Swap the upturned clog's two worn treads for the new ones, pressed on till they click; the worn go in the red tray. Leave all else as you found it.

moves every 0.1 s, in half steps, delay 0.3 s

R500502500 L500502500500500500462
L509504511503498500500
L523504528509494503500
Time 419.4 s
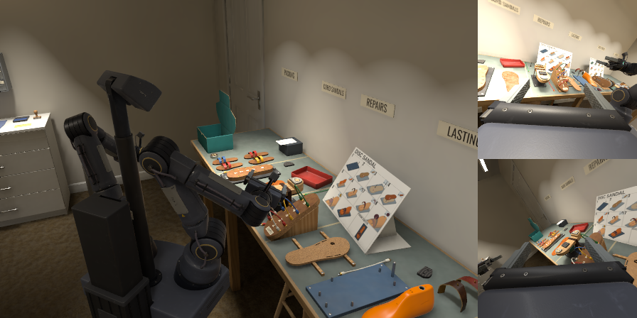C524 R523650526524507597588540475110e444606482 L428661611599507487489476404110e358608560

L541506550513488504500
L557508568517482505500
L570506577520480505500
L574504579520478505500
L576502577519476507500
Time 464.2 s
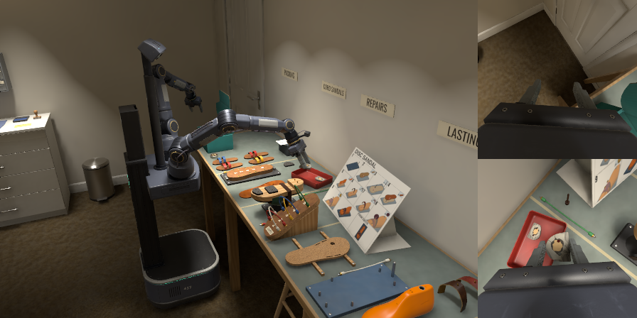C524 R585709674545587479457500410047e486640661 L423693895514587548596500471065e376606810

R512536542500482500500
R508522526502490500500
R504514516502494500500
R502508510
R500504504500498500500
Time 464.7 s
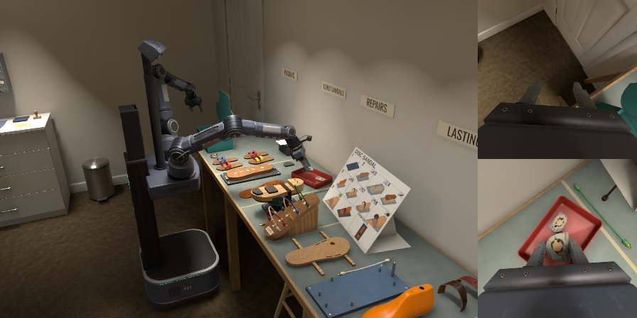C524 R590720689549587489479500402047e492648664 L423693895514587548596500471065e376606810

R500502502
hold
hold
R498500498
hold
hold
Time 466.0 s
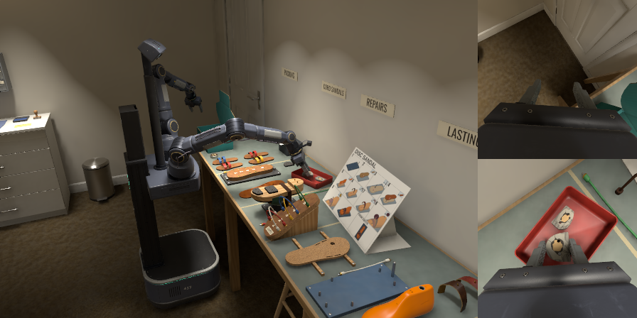C524 R591729691549587491482500402047e495652665 L423693895514587548596500471065e376606810

hold
hold
hold
hold
R500478500
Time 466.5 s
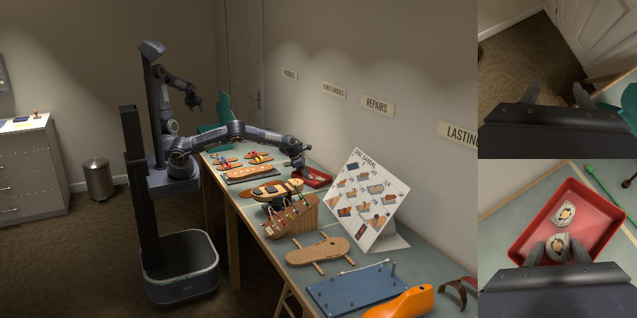C524 R591733691549587491482500402057e496654665 L423693895514587548596500471065e376606810

R498454500500500500507
R496436508500496500500
R490428522500492500500
R479428548500484500500
R467434572500478502500
R459450590498474504500
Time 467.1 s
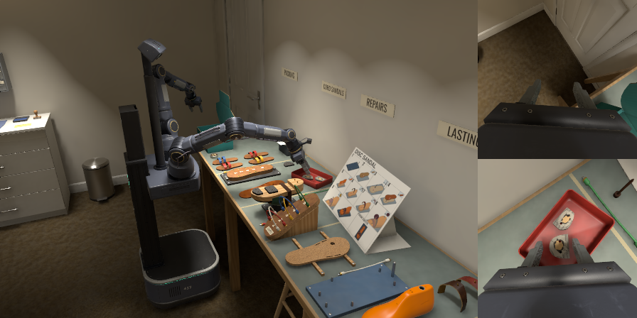C524 R590723692549587492484500401064e494651665 L423693895514587548596500471065e376606810

R457468600500470504500
R455496602500470504500
R455518600500470502500
R457540596500470502500
R463552582500474502500
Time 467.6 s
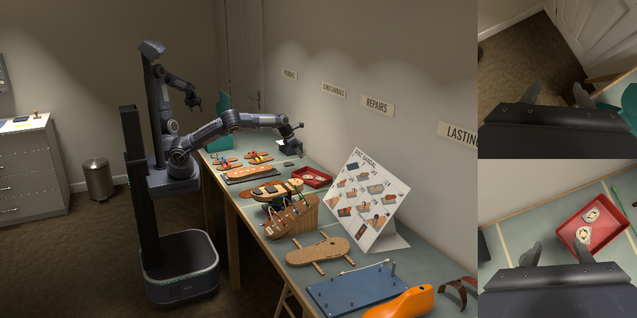C524 R581709714548588503506500400064e490642668 L423693895514587548596500471065e376606810

R471552562500482502500
R480544542500488502500
R486534528502492502500
R492524518502494500500
R496514508
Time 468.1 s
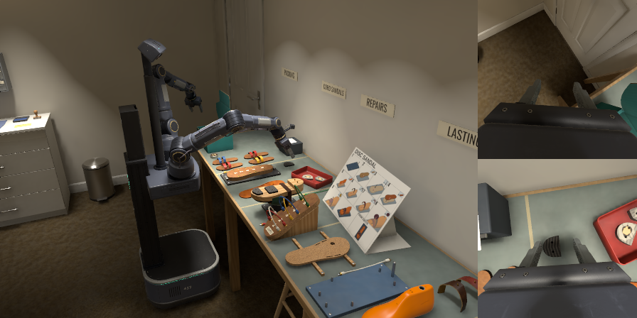C524 R571720735544589512528499404064e493644674 L423693895514587548596500471065e376606810

R496506502
hold
R498500500
hold
hold
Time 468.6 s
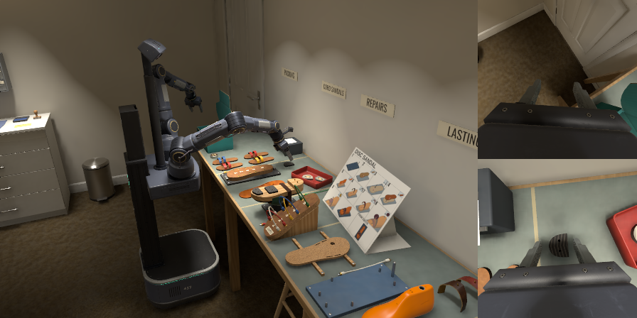C524 R570724739544589515532500405064e495647676 L423693895514587548596500471065e376606810

hold
R500516498500500502500
R502532498
R502538498
R502534500
R500528498
R498522500
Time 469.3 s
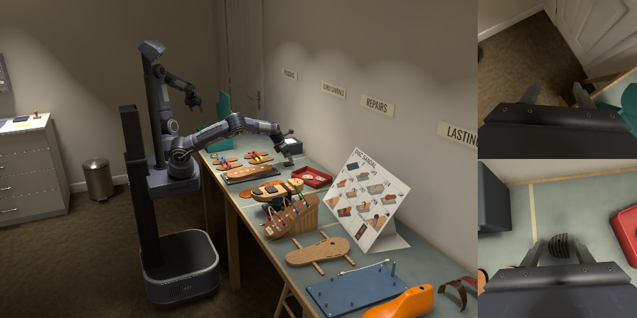C524 R570729739542589515532500405064e496649676 L423693895514587548596500471065e376606810

R498512500
hold
hold
R498500498498500500460
R498500498498500500460
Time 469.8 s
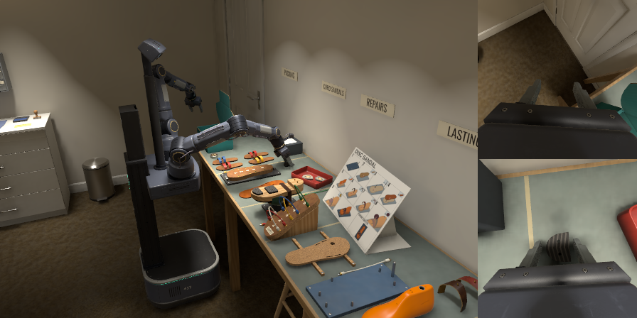C524 R570734739543589515532500405064e497652677 L423693895514587548596500471065e376606810

R500500500500500500460
hold
hold
R498502498500500500460
R498502500500500500490
R498502500500500500490
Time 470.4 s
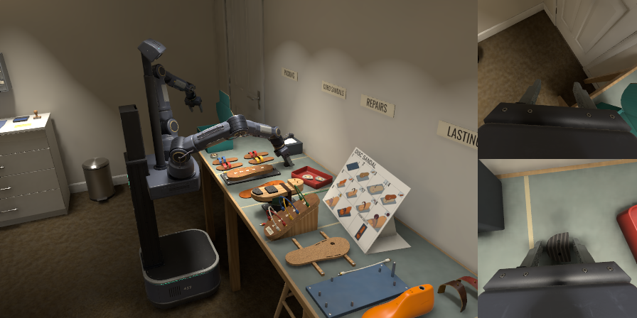C524 R571734739542589514532500405054e498652677 L423693895514587548596500471065e376606810

R498494500500500500490
R498478500500500500490
R500466500
R500464498
R498476498
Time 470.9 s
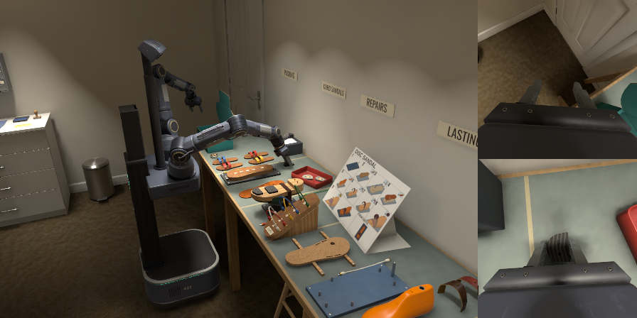C524 R570732739542589514532500405045e497651677 L423693895514587548596500471065e376606810

R498490500
R498498500
hold
hold
R498484482500508500500
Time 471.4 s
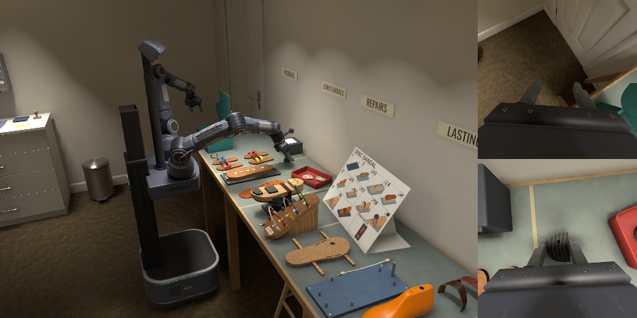C524 R571726739542589514532500405045e496648676 L423693895514587548596500471065e376606810

R496466462500516500500
R495450438500524500500
R493446422500532500500
R491446416500536500500
R491454416500538500500
R493460416500538500500
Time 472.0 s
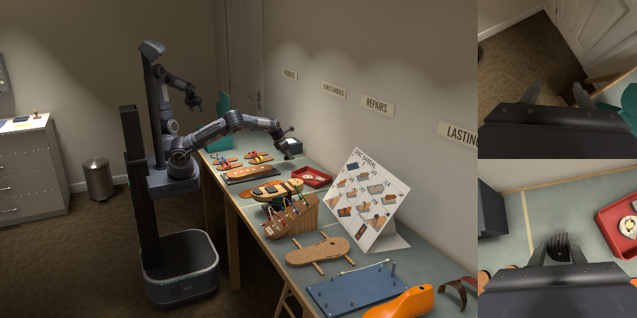C524 R570720732544589509521500402045e492643673 L423693895514587548596500471065e376606810

R491466418500538500500
R491470420500538500500
R491472422498538500500
R493476420498536500500
R491478420500536500500
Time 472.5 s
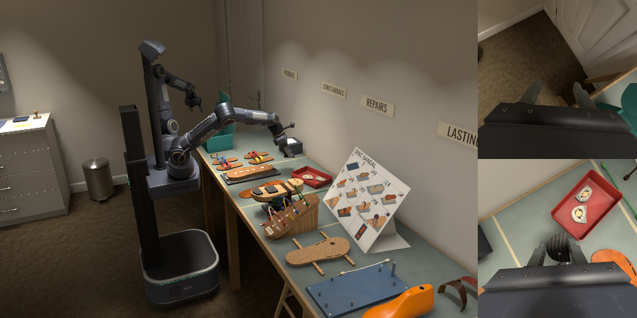C524 R568707707544589493483500401045e481631666 L423693895514587548596500471065e376606810

R489480420500538500500
R491482422500538500500
R491484422500538500500
R489484418500538500500
R489486418500538500500
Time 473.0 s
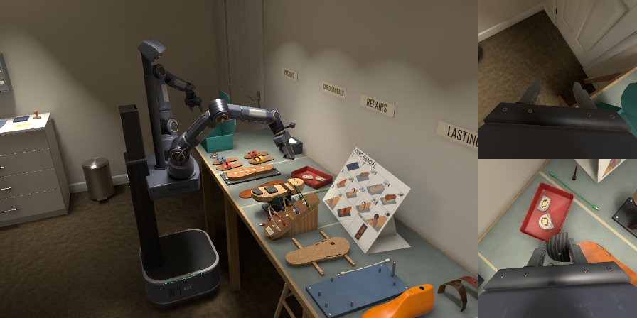C524 R566701688540589479453500412045e477628663 L423693895514587548596500471065e376606810

R489490416498538500500
R489490414498536500500
R487490410500536500500
R487492406500536500500
R487496408500534500500
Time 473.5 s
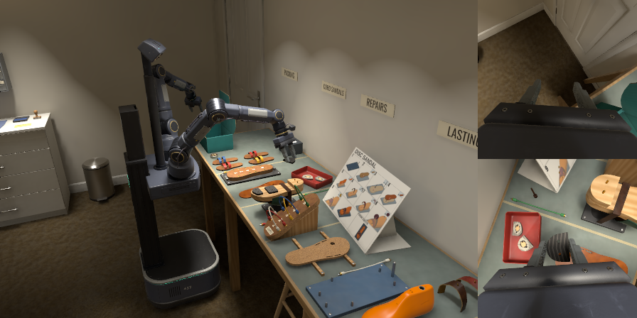C524 R563696664529589465423500436045e474626660 L423693895514587548596500471065e376606810

R489500422500528500500
R491500438498520500500
R492502458498512500500
R494502474500508500500
R496502484
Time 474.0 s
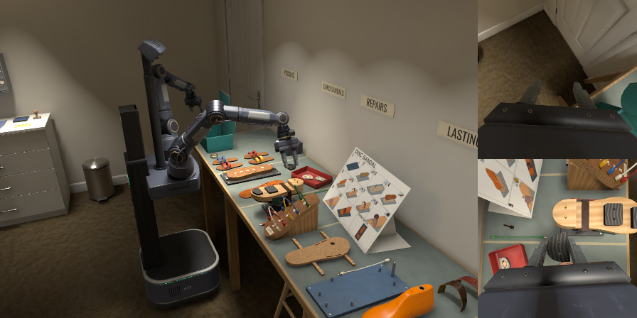C524 R560695642518589459408500460045e473628657 L423693895514587548596500471065e376606810

R498502492500502500500
hold
R500500500
hold
hold
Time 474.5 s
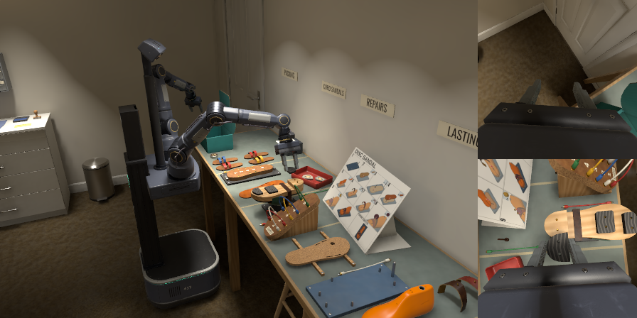C524 R559695635515589458406500467045e474629656 L423693895514587548596500471065e376606810

hold
R504504484
R510506466
R516508452
R519508450
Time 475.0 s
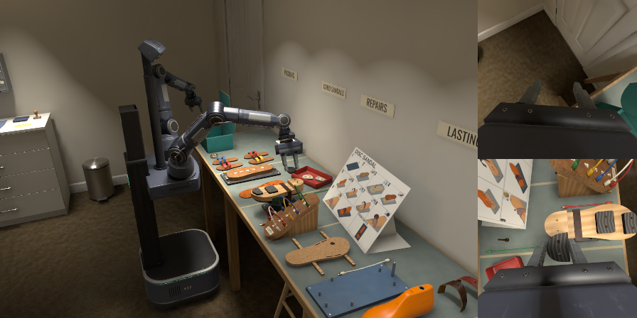C524 R560695634515589457406500467045e474629656 L423693895514587548596500471065e376606810

R514514458
R510516472500498498500
R504514484
R500514494
hold
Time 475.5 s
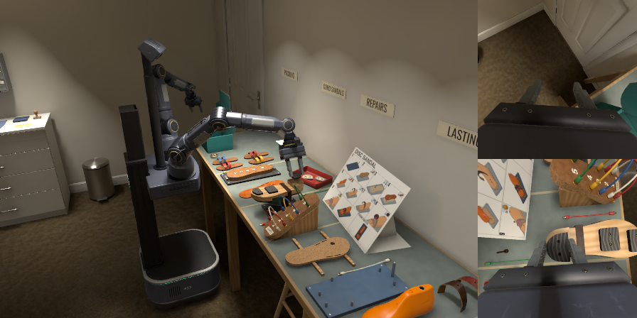C524 R564697624515589458406500467045e478634653 L423693895514587548596500471065e376606810

R498506500
R498508500
R498514500
R498518500
R500516500
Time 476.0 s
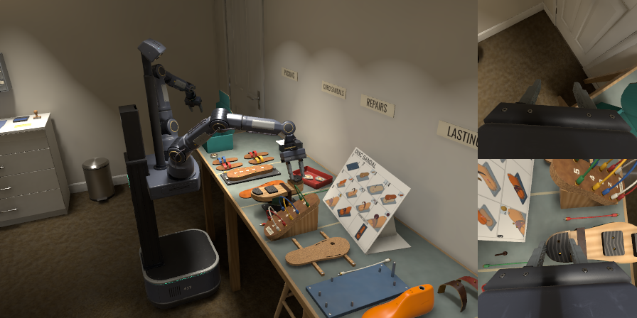C524 R564700622516589458406500466046e478636652 L423693895514587548596500471065e376606810

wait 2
R500510498
R500516498
R500522496
R500528496
R500532494
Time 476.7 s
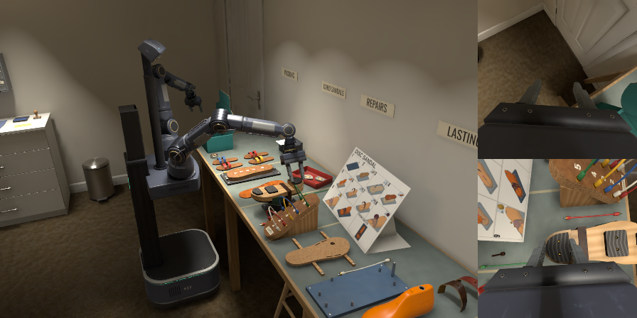C524 R564702622516589458406500466047e479636652 L423693895515587548596500471065e376606810

R502534494
hold
R502532494
R502524496
R500514498
R500506500
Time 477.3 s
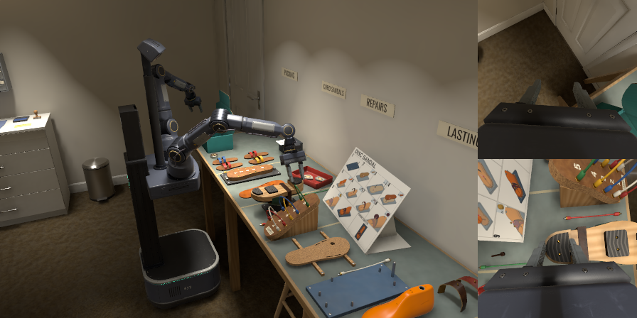C524 R564703622516589457406501466047e479637652 L422693896515587548596500471065e376605810

R500498500
hold
R500496500
hold
hold
R498500500
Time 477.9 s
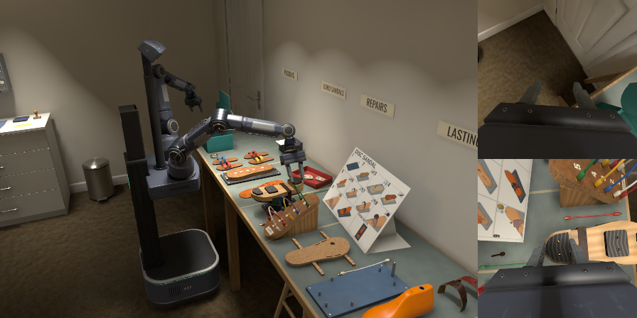C524 R564703622516589457406500466047e478636652 L423693895514587548596500471065e376606810

R498502500500500500517
hold
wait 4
R498498500
R496480502
R490456504
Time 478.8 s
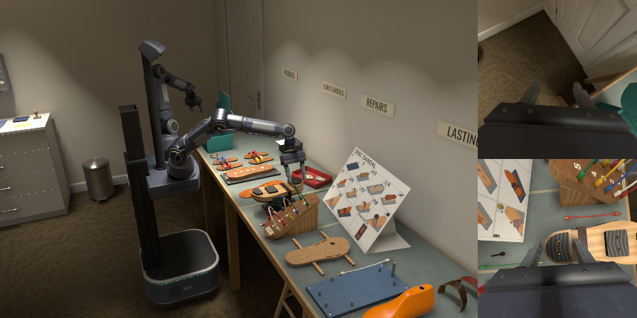C524 R564703622516589457406500466064e478636652 L423693895514587548596500471065e376606810

R468438514
R446430525
R434428529
R434434529
R446448525
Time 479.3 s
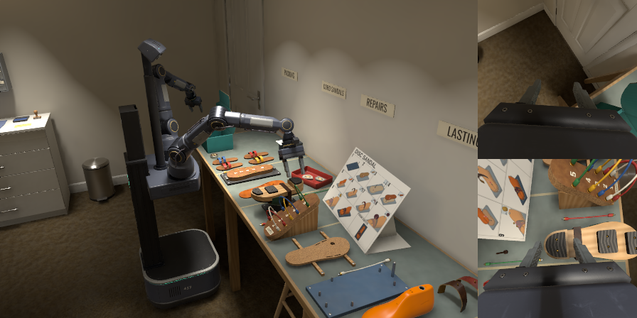C524 R561695624516589457406500466064e474632653 L423693895514587548596500471065e376606810

R464464518
R482484508
R492496502
hold
hold
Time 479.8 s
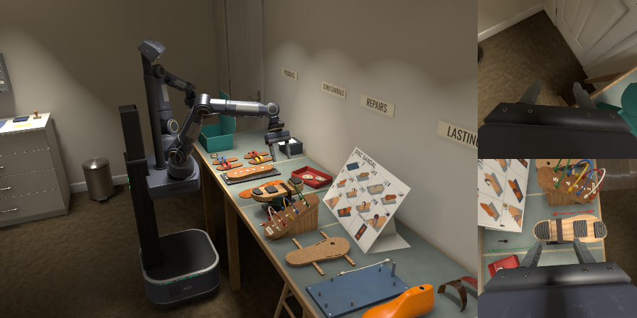C524 R547679630516589457406501466064e459619655 L423693895514587548596500471065e376606810

hold
hold
hold
hold
hold
